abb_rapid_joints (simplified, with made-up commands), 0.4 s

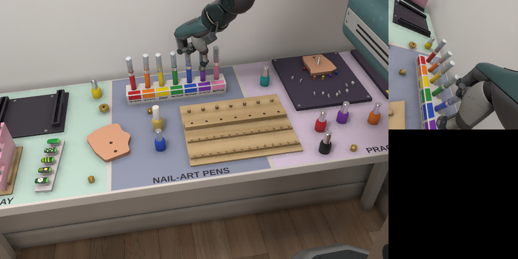R joints -43 64 103 -27 -1, 458 391 106, 5 3 -100, 72 69 5, 13, tips 13 14 125, 21 41 64, 6 42 66. Torso joints 825. Base. Camera -391 500 674, 72 -9 -68, -17 -98 -5
MoveAbsJ [-42.9,64.0,103.1,-26.9,-1.1], v10, fine, tool0;
g_MoveTo 13.1;
Set_thumb [13.3,13.5,124.5];
Set_index [20.7,41.5,63.9];
Set_middle [6.1,41.6,65.6];
Set_torso [825.5];
Set_base [0.0,0.0,0.0];

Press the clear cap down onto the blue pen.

MoveAbsJ [-42.8,63.3,102.8,-22.8,-0.1], v50, fine, tool0;
g_MoveTo 13.3;
Set_thumb [13.2,13.4,124.5];
Set_index [20.9,41.3,63.5];
Set_middle [6.0,41.9,67.0];
Set_torso [824.3];
